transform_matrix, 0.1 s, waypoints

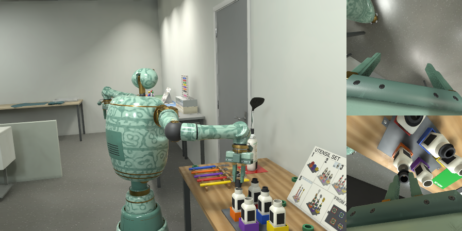R 55 -711 989, -19 -7 -98, 34 -94 0, 22. L 195 677 1097, 0 0 -100, 0 100 0, 110. Base. Camera -991 -1540 1502, 63 76 -16, 76 -65 -5
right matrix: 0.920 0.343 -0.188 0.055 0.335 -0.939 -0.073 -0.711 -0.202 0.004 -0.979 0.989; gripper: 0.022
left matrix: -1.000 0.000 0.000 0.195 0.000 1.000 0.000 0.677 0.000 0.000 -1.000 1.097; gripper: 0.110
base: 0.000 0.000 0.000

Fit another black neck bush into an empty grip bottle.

right matrix: 0.924 0.335 -0.184 0.056 0.328 -0.942 -0.072 -0.710 -0.198 0.006 -0.980 0.990; gripper: 0.000
left matrix: -1.000 0.000 0.000 0.195 0.000 1.000 0.000 0.676 0.000 0.000 -1.000 1.096
